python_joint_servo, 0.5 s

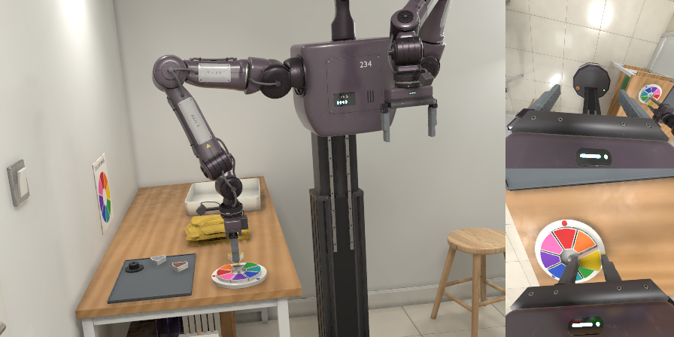R joints -10 102 -66 126 -15 -23 16, 138 -392 56, 0 1 -100, -100 9 0, 43. L joints 159 11 -136 123 -31 44 -163, 372 55 403, 0 0 -100, 0 -100 0, 110. Torso joints 832. Base. Camera 1740 -552 678, -96 14 -22, 16 98 -8
right.servo_j([-0.167, 1.780, -1.153, 2.198, -0.261, -0.397, 0.280])
right.gripper.move(0.043)
left.servo_j([2.782, 0.193, -2.374, 2.152, -0.548, 0.773, -2.839])
left.gripper.move(0.110)
torso.move(0.832)
base.move(0.000, 0.000, 0.000)

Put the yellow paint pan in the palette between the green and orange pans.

right.servo_j([-0.163, 1.740, -1.140, 2.179, -0.286, -0.416, 0.299])
right.gripper.move(0.041)
